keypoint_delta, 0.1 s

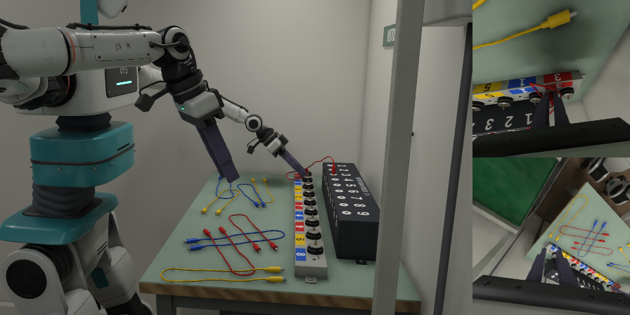R -15 220 824, 40 90 16, -37 0 93, 26. L 250 421 1581, 71 70 -9, 12 0 99, 11. Base. Camera 1251, 0 22 97, 100 -1 0

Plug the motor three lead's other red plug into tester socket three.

R502500501499501500499501500 L499517501495505497496506507 B500500500
